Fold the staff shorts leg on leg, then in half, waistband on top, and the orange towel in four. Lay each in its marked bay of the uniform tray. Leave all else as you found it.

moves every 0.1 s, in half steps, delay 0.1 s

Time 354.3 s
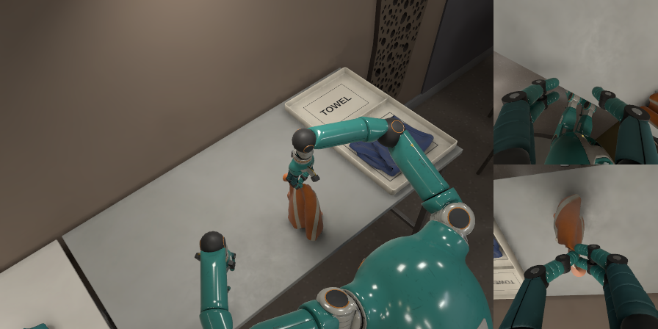C550 R523826499497599511418504443000t500496643i512506645m488506645e594786514 L463852428508600506535492594049t500534645i512467647m488467647e471798351

R466532471503500497500
R468536472504500499500
R469540474
R470540475502500499500
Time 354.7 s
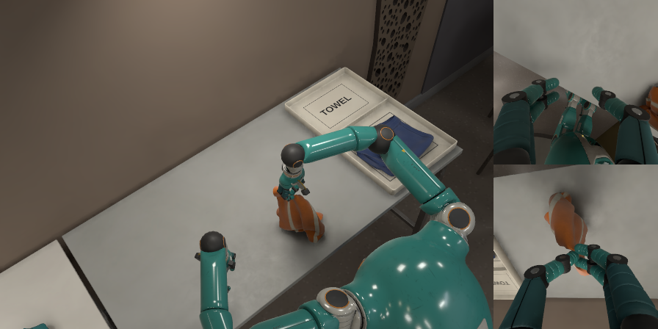C550 R516834493499599514418507443000t500496643i512506645m488506645e586788509 L463852428508600506535492593049t500534645i512467647m488467647e471798351

R472542477503500497500
R472542477504500499500
R472542477504500499500
R473542476503500497500
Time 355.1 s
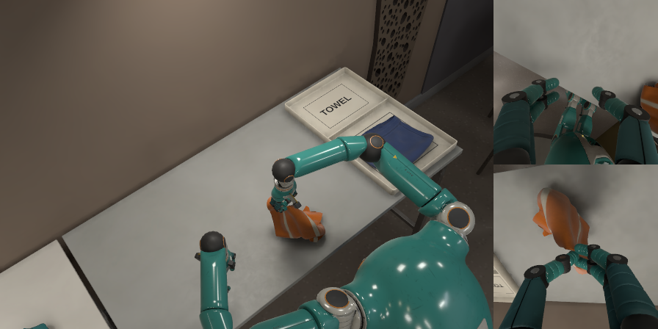C550 R509844488501599517418511443000t500496643i512506645m488506645e579792504 L463852428508600506535492594049t500534645i512467647m488467647e471798351

R472542474503502497500
R472542477503502497500
R473544478504500499500e468520470
R475546477504500499500e469520468
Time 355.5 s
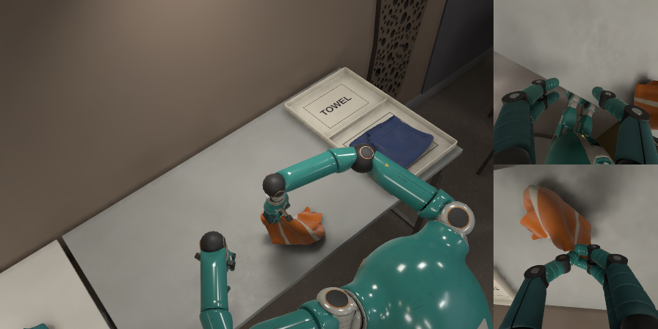C550 R504853483503598519418513444000t500496643i512506645m488506645e572797497 L463852428508600506535492594049t500534645i512467647m488467647e471798351

R475544477503500497500e470522465
R475544477503500497500e472528466
R473542478504500499500e473524463
R474546480504500499500
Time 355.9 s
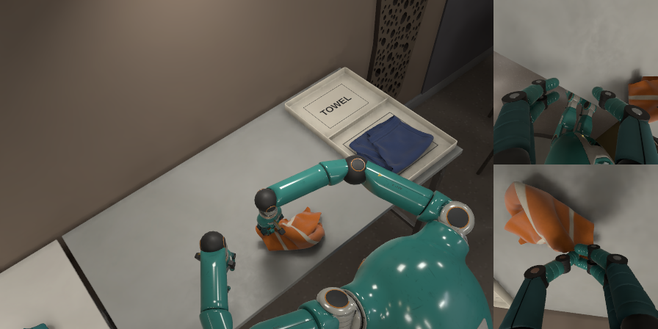C550 R498862479506598521418517445000t500496643i512506645m488506645e566803489 L463852428508600506535492593049t500534645i512467647m488467647e471798351

R475546477503500497500
R475544477503500497500
R475544477504500499500
R476544479
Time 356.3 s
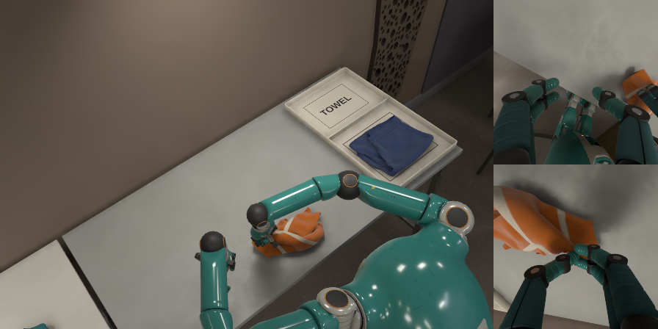C550 R492873473508597524419520446000t500496643i512506645m488506645e560810479 L463852428508600506535492594049t500534645i512467647m488467647e471799351

R478540482503500500500
R481534485503500500500
R485524489503500500500
R491516492
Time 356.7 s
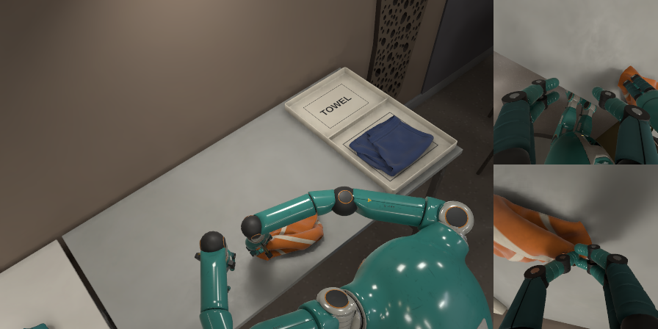C550 R489880470508596525419521446000t500496643i512506645m488506645e557817470 L463852428508600506535492594049t500534645i512467647m488467647e471799351

R496510495
R499504498
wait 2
R499498498t500512493i500489495m500489495
R497498500t500504498i500496498m500496498
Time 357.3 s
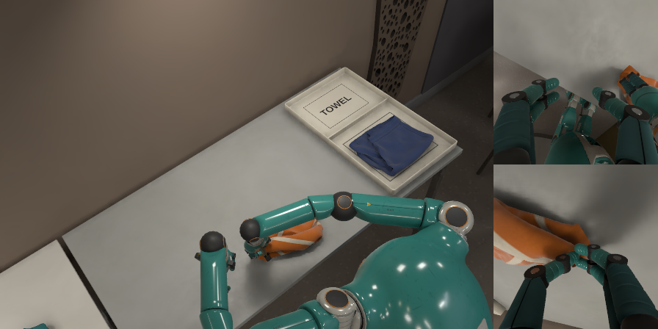C550 R488881470508596526419521446000t500496643i512506645m488506645e557818469 L463852428508600506535492593049t500534645i512467647m488467647e471799351

R497500500499502498500t500488502i500509501m500510501
R497500500497502500500t500490503i500507502m500507502
R499498498t500480503i500516502m500517502
R500494500498500501500t500493502i500506501m500506501
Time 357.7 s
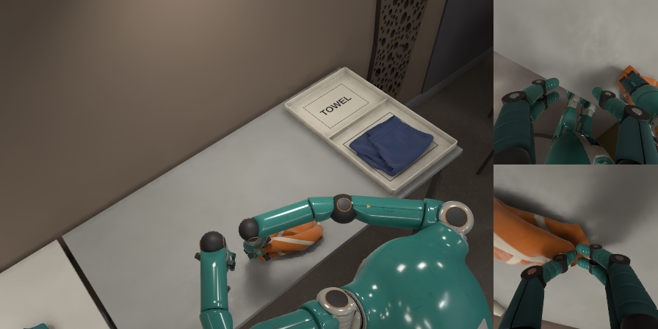C550 R488881470508597524418521446007t500488645i512512646m488512646e556818467 L463852428508600506535492594049t500534645i512467647m488467647e471799351

R502480499498500504500t500489500i500511500m500511500
R503464500495498507500t500498500i500502500m500502500
R505456503495498507500t500492500i500508500m500508500
R507454502495498507500t500497500i500503500m500503500e513460536
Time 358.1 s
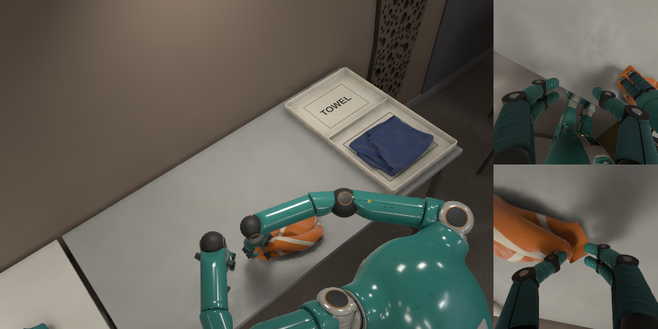C550 R488875470505597522418516445027t500477646i512521647m488521647e558813474 L463852428508600506535492593049t500534645i512467647m488467647e471799351

R506454500495500507500t500494500i500506500m500506500
R504458502494500505500
R503476500
R502492499498498501500
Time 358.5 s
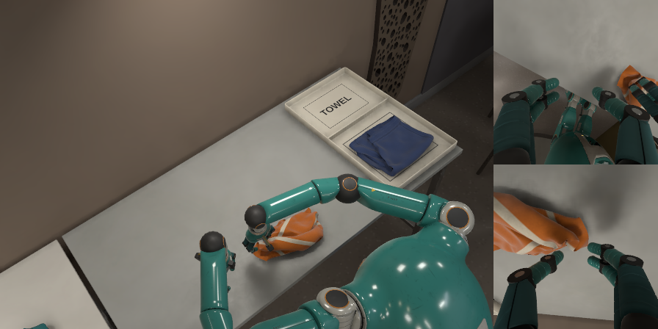C550 R489866470500598519418511444038t500472646i512527647m488527647e561807479 L463852428508600506535492594049t500534645i512467647m488467647e471798351

R500498500
hold
hold
hold
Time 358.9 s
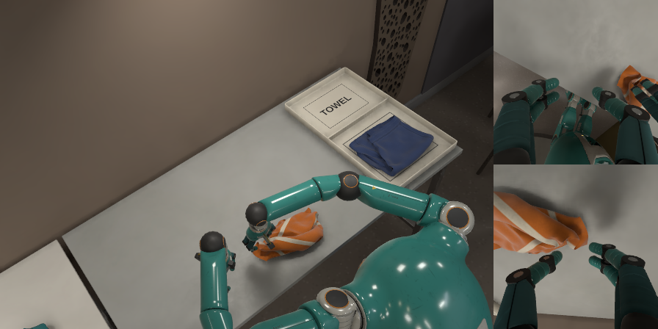C550 R489865470499598519418510444039t500471646i512528647m488528647e561807480 L463852428508600506535492594049t500534645i512467647m488467647e471798351

R522494507498500501500 L501500507498500501500
R547488514497500503500 L503500519498502504500
R571482526494500502500 L508502530497504505500
R582478529493500504500e565468595 L510504536497504505500
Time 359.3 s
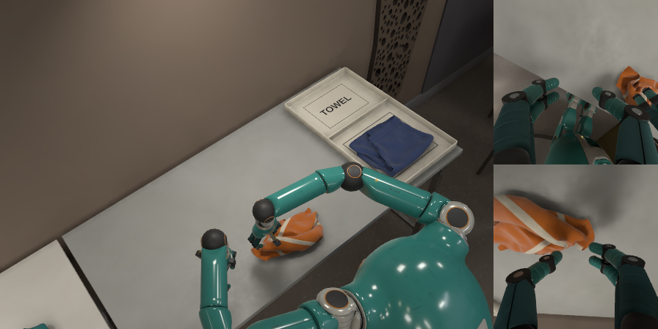C550 R498863473498599517418508443039t500471646i512528647m488528647e567803493 L464852431506600504536494593049t500534645i512467647m488467647e469799355

R589476531493500504500 L514504541497504505500
R590478530493500504500 L518504545497504505500
R590486533491500502500 L522506550495504507500
R590492535491500502500 L528506553495504507500
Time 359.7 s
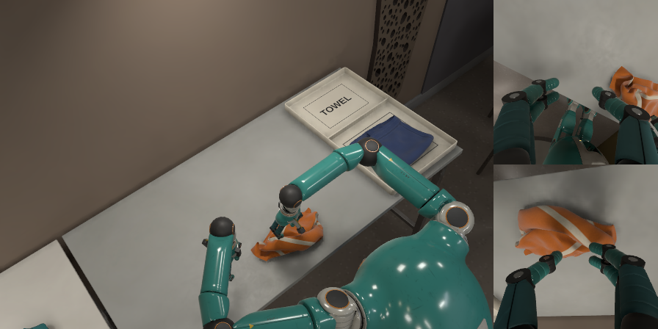C550 R517859479493599512418501443039t500471646i512528647m488528647e584798511 L468853441501600501539499592049t500534645i512467647m488467647e465802366

R590496538e585492561 L535508557494502505500
R588500537497500500500e585490551 L540508563493502504500
R587500535497500500500 L547510568493502504500e491510593
R586500537 L554512573493502504500e499504599
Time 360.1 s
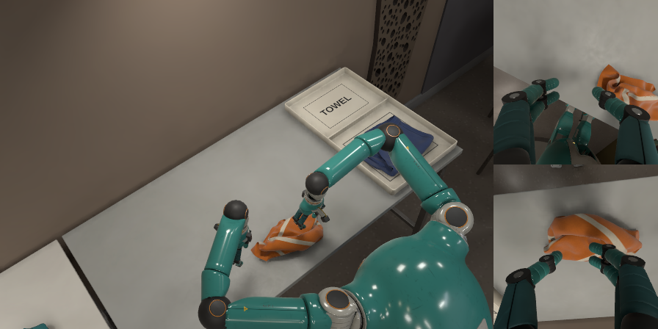C550 R536859487492599509418498443039t500471646i512528647m488528647e603797523 L476855455498600495540505591049t500534645i512467647m488467647e462805385

R583500536497500500500 L556512576493502504500e505510602
R580504533 L559514573491502502500i500501500e512514604
R572500533497500500500 L560512575494502502500t500496500i500503500m500503500
R567502531 L561514572494502502500t500500501i500501500m500501500
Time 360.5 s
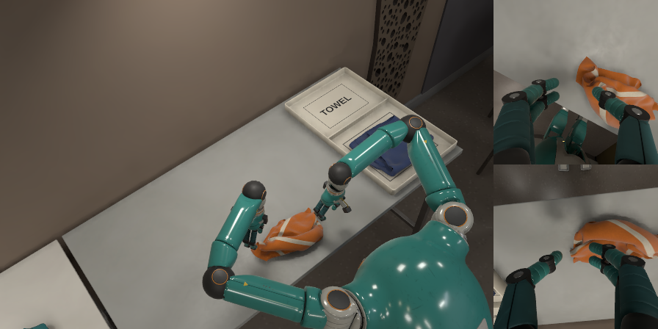C550 R554859495491599507418497443039t500471646i512528647m488528647e622797530 L489857471495599490542511590048t500533645i512468647m488468647e464807408

R565502531497500500500 L562516571494502502500t500499500
R562502531 L562516571494502502500
R558502529 L564518569495502504500
R552504529498500501500 L565520568494502505500i500501500m500501500
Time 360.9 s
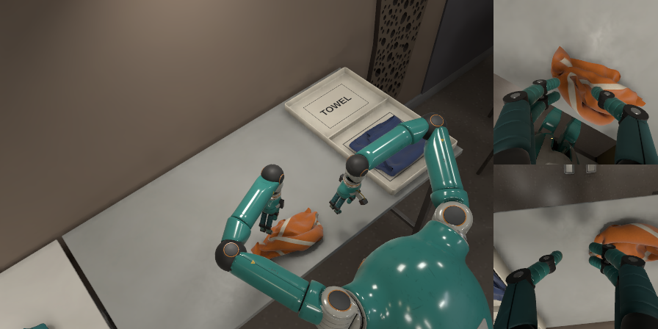C550 R567859501491599506418496443039t500471646i512528647m488528647e639799531 L502861486493599485543517589047t500532645i512469647m488469647e473809428

R548504530497504503500 L567522567493502504500e564502585
R545504530497510503500 L567524564491504505500e574488581
R541508528497516503500 L567530561491504505500e580492576
R538512525494520502500 L566534559490504506500t500499500i500501500e589516576
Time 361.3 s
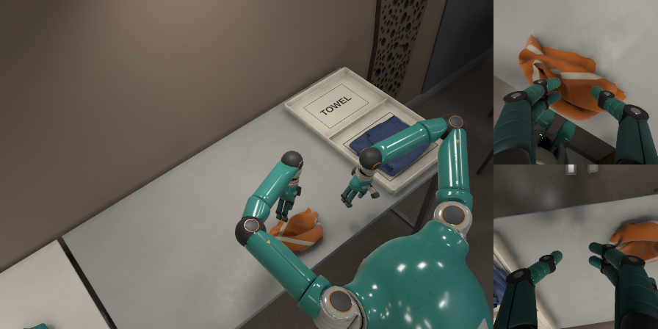C550 R577860508489599505415493449039t500471646i512528647m488528647e654800530 L516866500489597478544525587046t500532645i512469647m488469647e489809447

R534516523494520502500 L566540559490504506500e596524570
R530518522495520504500 L563544556490504506500e602530562
R524516519497520503500 L556536549491504505500
R519516513497516503500 L547534538493502504500i500501500m500501500
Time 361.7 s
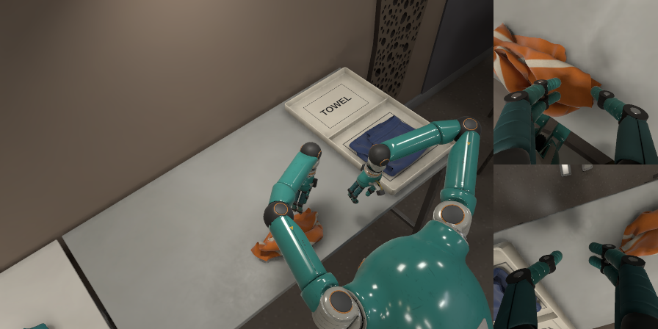C550 R584864512487599503408489463039t500471646i512528647m488528647e664801527 L530874512484594470545534583045t500531645i512470647m488469647e511815461

R512512508497512503500 L534526529495502504500i500500499
R508506506498508501500 L524520521498502504500i500500499
R504504505500504500500 L513510512i500499500
hold
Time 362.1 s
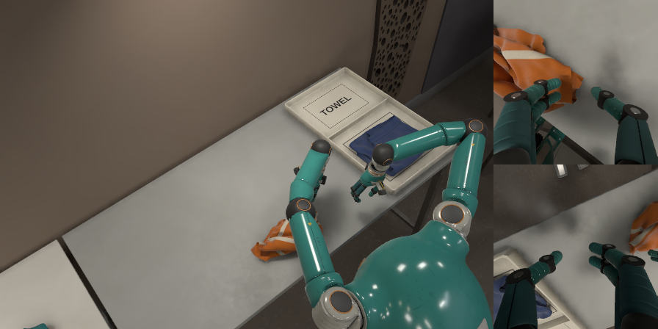C550 R586866514486599503406487469039t500471646i512528647m488528647e667802526 L536879517482593467545537581044t500531645i512470646m488470647e524819465

L498500501500500500500i500500501
L500500500
hold
hold
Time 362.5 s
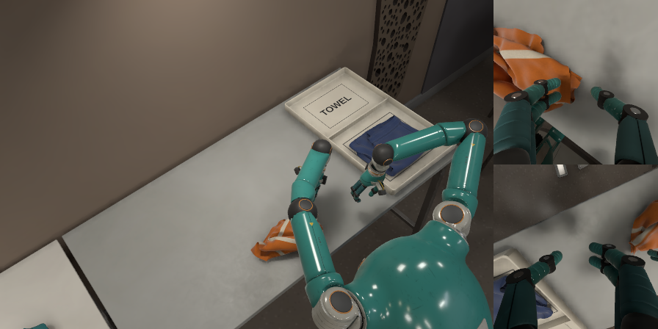C550 R586866514486599503406488469039t500471646i512528647m488528647e667802526 L536879517482593467545537581044t500531645i512470647m488470647e525819465

hold
L499506498500504500500
L499510496498508501500
L498514494497508503500
L499514493496508501500
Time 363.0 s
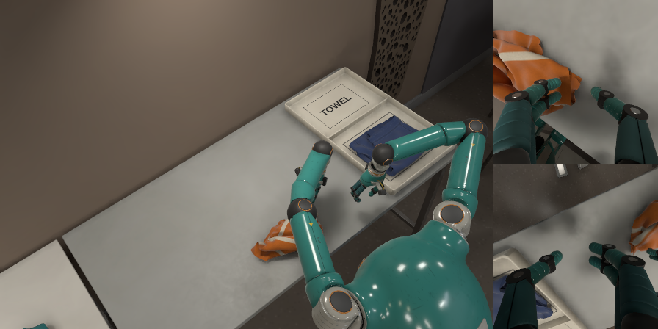C550 R586866514486599503406488469039t500471646i512528647m488528647e667802526 L535880516480592467548538579044t500531645i512470647m488470647e524820465

L499514493496510501500
L498512491497510503500t500499500i500501500m500501500
L495508491
L492504488
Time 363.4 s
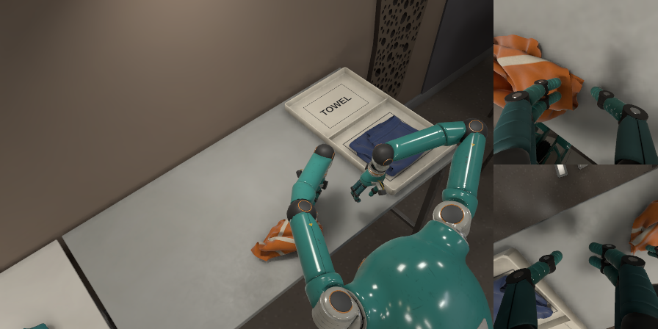C550 R586866514486599503406487469039t500471646i512528647m488528647e667802526 L534883514476591467552541575043t500531645i512471647m488471647e523821464

L491502487
L491500487i500501500
L491500487t500499500
L491500487
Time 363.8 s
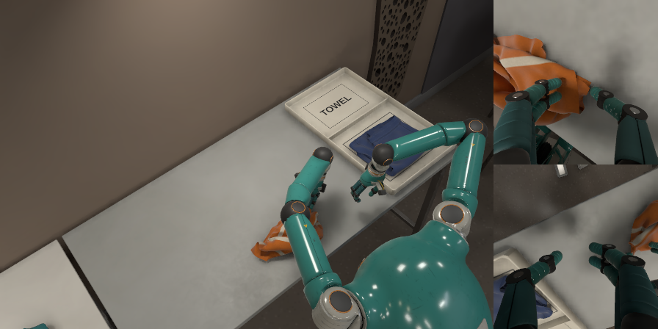C550 R586866514486599503406487469039t500471646i512528647m488528647e667802526 L533883512476591467552541575042t500530645i512471647m488471647e518820463

L491500487t500496499i500503499m500503499
L492500488t500497500i500504500m500503500
L496500495497500500500t500496500i500504500m500505500
L503500503494500502500t500496500i500505500
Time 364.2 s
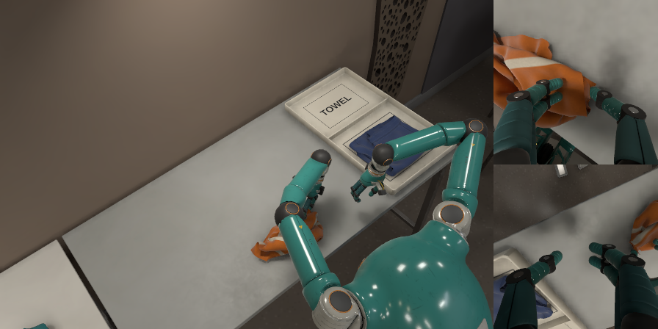C550 R586866514486599503406488469039t500471646i512528647m488528647e667802526 L531883509477591466552541575036t500527645i512475647m488474646e514820462

L505502506494500505500t500496500i500505500m500504500
L505500509494500505500t500492500i500505500m500508500
L505500509495500504500t500496500i500505500m500504500
L504500507495500504500t500493500i500505500m500508500
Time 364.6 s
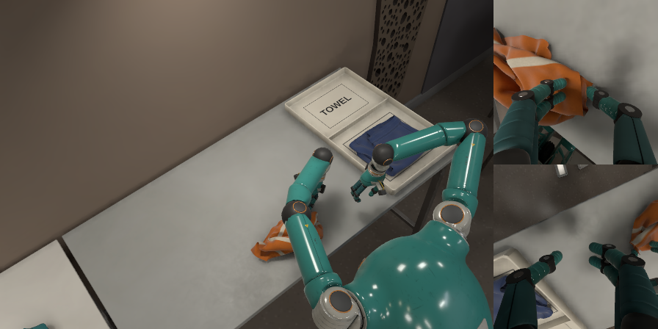C550 R586866514486599503406488469039t500471646i512528647m488528647e667802526 L532883511474589462550546573024t500520645i512480647m488480646e521821464

L502500506i500505500m500505500
L504500505i500505500
L503500503t500496500i500505500m500505500
L501500504t500496500i500505500m500505500
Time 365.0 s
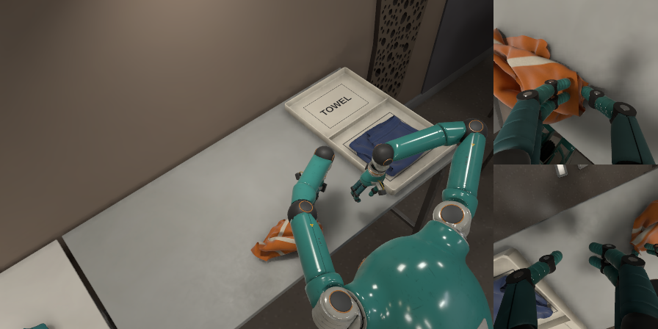C550 R586866514486599503406488469039t500471646i512528647m488528647e667802526 L533883512473588461550548572014t500516645i512486647m488485646e525822465

L501500504t500496500i500505500
L503500503t500496500i500505500m500505500
L503500503t500496500i500505500m500505500
L501500502t500496500i500505500m500505500
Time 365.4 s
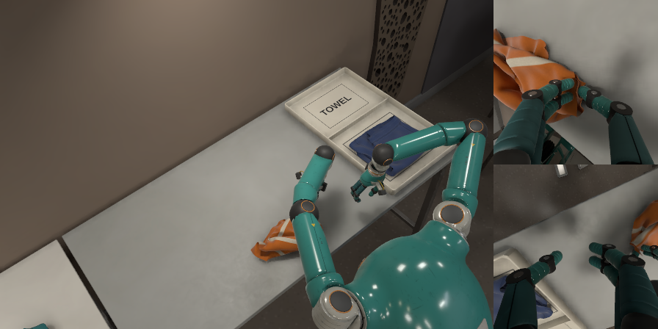C550 R586866514486599503406488469039t500471646i512528647m488528647e667802526 L533883513473588461550547573003t500511645i512491647m488491647e526822465

Lt500496500i500505500m500505500
Lt500496500i500505500m500505500
Lt500496500i500506500m500505500
Lt500495500m500506500
Lt500494499i500505499
Lt500493497i500507497m500507497
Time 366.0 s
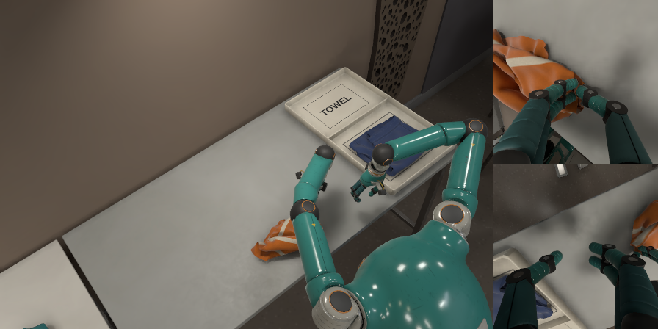C550 R586866514486599503406488469039t500471646i512528647m488528647e667802526 L533883513473588461550547573000t500508647i512496648m488496648e526822465

Lt500482490i500516492m500515492
L500498500t500473483i500523487m500522487
L503486503503500497500t500472482i500525486m500523486
L505470506508500493500m500522487
L505454506513500491500i500523487
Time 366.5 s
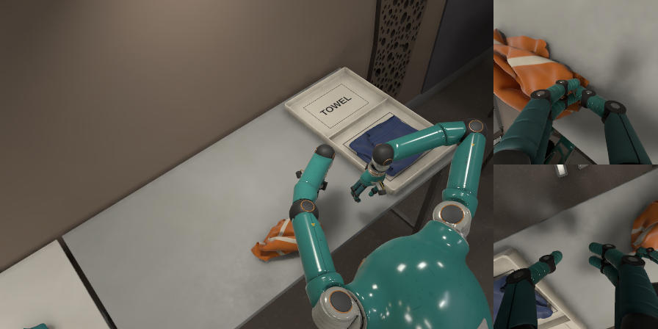C550 R586866514486599503406487469039t500471646i512528647m488528647e667802526 L534879514475590465551543574000t500505645i512498647m488499646e524820465

L504444505516500488500t500474484m500521488
L503440500516498488500
L499440496513496491500
L493440492511494491500e462450481
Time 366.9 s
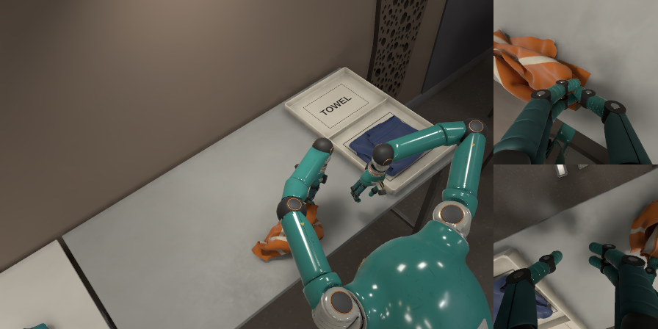C550 R586866514486599503406487469039t500471646i512528647m488528647e667802526 L535868514482595474553532579000t500505645i512498647m488499646e514811461

L489442488509494492500e462446475
L488444484509494495500
L487444482510494494500
L484446479509494492500
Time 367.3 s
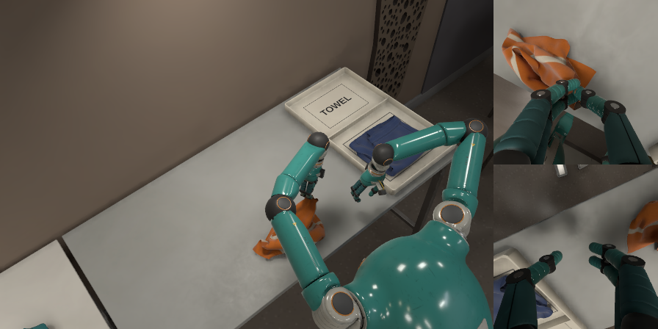C550 R586866514486599503406487469039t500471646i512528647m488528647e667802526 L532854510488598482550521584000t500504645i512498647m488499646e505801456

L480446477509492492500
L478450474509490492500
L475452471509490492500
L471456470509490492500
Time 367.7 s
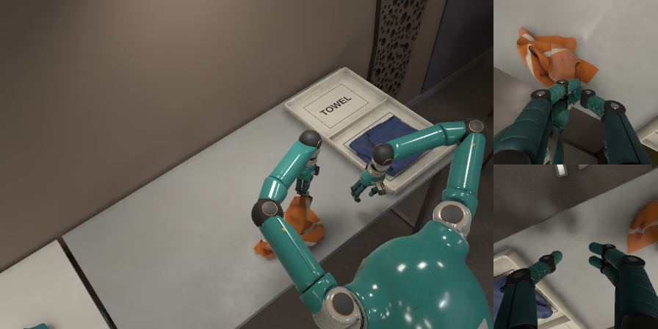C550 R586866514486599503406487469039t500471646i512528647m488528647e667802526 L527843504495599489545512588000t500504645i512498647m488499646e495795447

L468460470508488493500
L467462468508488493500
L465464467508490493500
L461468465506490495500
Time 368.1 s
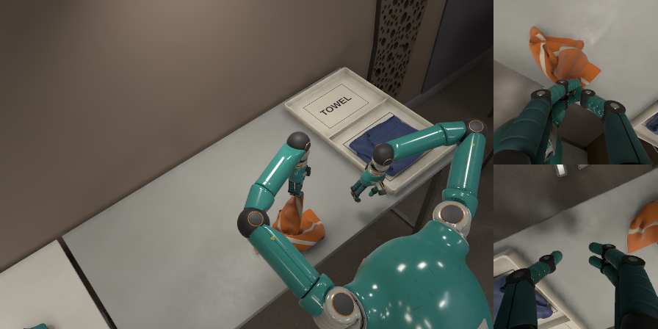C550 R586866514486599503406487469039t500471646i512528647m488528647e667802526 L521836498500600495539505592000t500504645i512498647m488499646e485792437

L458472465506490495500
L460474463506490495500
L460476463506490495500
L457480463506492495500
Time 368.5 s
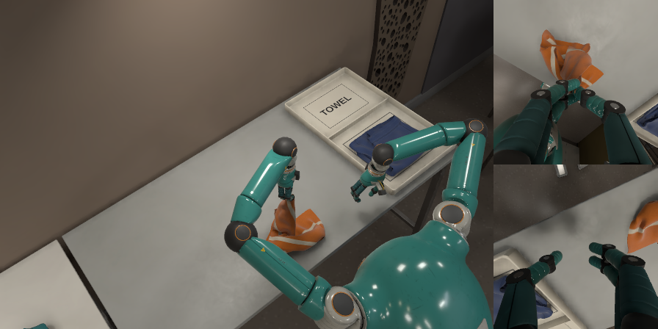C550 R586866514486599503406487469039t500471646i512528647m488528647e667802526 L512830490504600500532499595000t500504645i512498647m488499646e477790426

L457482463506492495500
L461486468505492496500
L468490472503494497500
R500500500 L476494479503496497500
